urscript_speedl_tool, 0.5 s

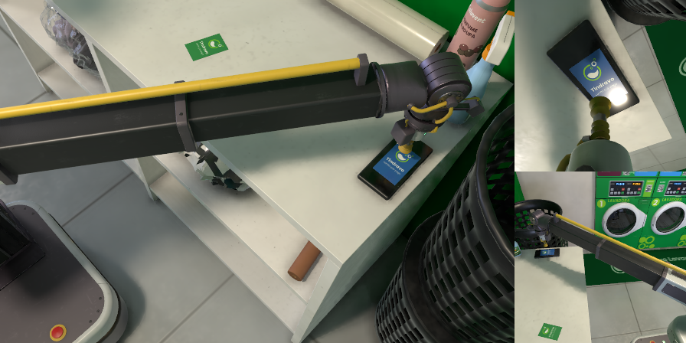R 287 754 467, 0 100 0, 43 0 -90, 40. Camera 1727, 2 88 48, 100 -2 0

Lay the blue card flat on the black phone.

speedl(in_tool([-0.001, 0.001, -0.085, 0.00, 0.00, 0.00]), a=5)
rq_move(0)
